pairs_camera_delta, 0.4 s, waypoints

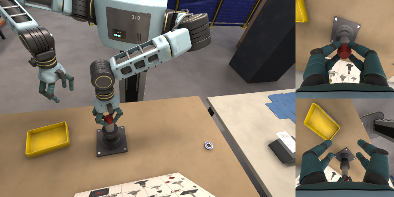R -355 -26 605, -11 68 73, 38 -65 66, 59, tips 19 -38 131, 19 38 131, -19 38 131, -19 -38 131. L -156 79 595, -11 67 73, 87 -29 40, 16, tips 19 15 131, 19 -17 131, -19 -18 131, -19 17 131. Base. Camera 1544, 11 -68 -73

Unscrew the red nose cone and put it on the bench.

R: position x=+0 y=+0 z=+0 grip=+1 thumb thumb_x=+0 thumb_y=+0 thumb_z=+0 index index_x=+0 index_y=+0 index_z=+0 middle middle_x=+0 middle_y=+0 middle_z=+0 ring ring_x=+0 ring_y=+0 ring_z=+0 | L: position x=+0 y=+0 z=+0 rotation rx=+0.5 ry=-4.6 rz=-4.9 grip=-16 thumb thumb_x=+0 thumb_y=-6 thumb_z=-3 index index_x=+0 index_y=+10 index_z=-4 middle middle_x=+0 middle_y=+12 middle_z=-5 ring ring_x=+0 ring_y=-12 ring_z=-5 | base forward=+0 left=+0 turn_left=+0.0
